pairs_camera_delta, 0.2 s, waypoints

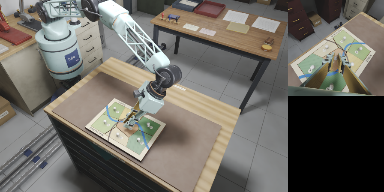R -80 133 1007, -53 63 56, -11 -71 70, 13. Base. Camera 882, 1 -70 -72

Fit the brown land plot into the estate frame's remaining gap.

position x=+0 y=+0 z=+0 grip=+26 | base forward=+0 left=+0 turn_left=+0.0
